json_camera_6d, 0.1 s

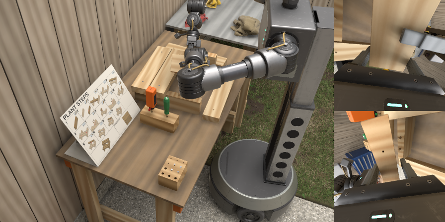R 118 -251 1805, -11 99 -1, 12 2 99, 60. L 174 -228 1797, 13 2 99, 12 -99 1, 89. Base. Camera 1338, 0 -72 -70
{"right": {"position": [0.118, -0.251, 1.805], "rotation": [-0.986, -0.111, 0.122, 0.120, 0.023, 0.992], "gripper": 0.060}, "left": {"position": [0.174, -0.228, 1.797], "rotation": [-0.985, -0.115, 0.132, 0.117, -0.993, 0.006], "gripper": 0.089}, "base": [0.000, 0.000, 0.000]}

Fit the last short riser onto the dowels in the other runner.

{"right": {"position": [0.118, -0.251, 1.805], "rotation": [-0.986, -0.112, 0.122, 0.120, 0.023, 0.992], "gripper": 0.022}, "left": {"position": [0.174, -0.228, 1.797], "rotation": [-0.985, -0.119, 0.128, 0.121, -0.993, 0.004], "gripper": 0.073}, "base": [0.000, 0.000, 0.000]}
